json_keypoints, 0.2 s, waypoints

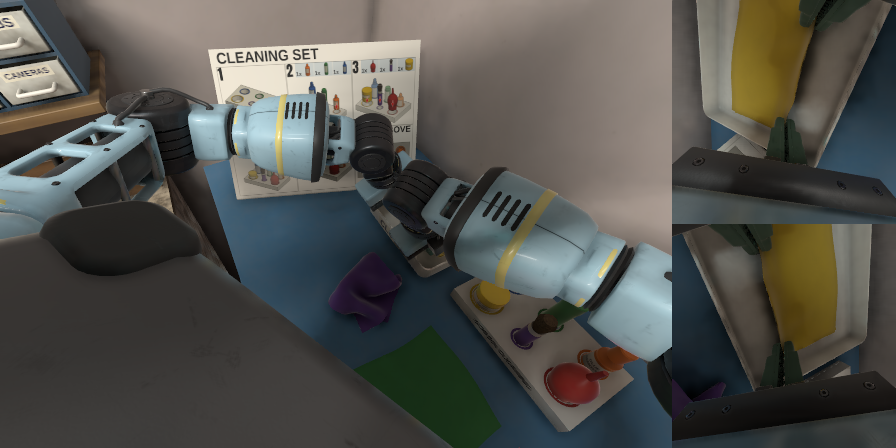R 553 79 8, 38 -19 -91, 80 -42 42, 4. L 610 184 9, 38 -19 -90, -80 42 -43, 2. Base. Head 36 52. Camera 188 44 483, 50 36 -79, 59 -81 0
{"right": {"points": [507.0, 100.9, 116.8, 543.0, 83.7, 3.0, 562.2, 73.7, 13.1]}, "left": {"points": [564.0, 207.3, 117.0, 601.0, 188.8, 3.8, 618.8, 179.5, 13.3]}, "base": [0.0, 0.0, 0.000], "head": [0.629, 0.908]}

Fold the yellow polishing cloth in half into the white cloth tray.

{"right": {"points": [506.2, 100.4, 116.0, 536.2, 85.5, -0.7, 566.2, 69.9, 14.9]}, "left": {"points": [564.2, 208.5, 117.0, 595.2, 193.2, 0.6, 624.9, 177.6, 16.6]}, "head": [0.627, 0.908]}
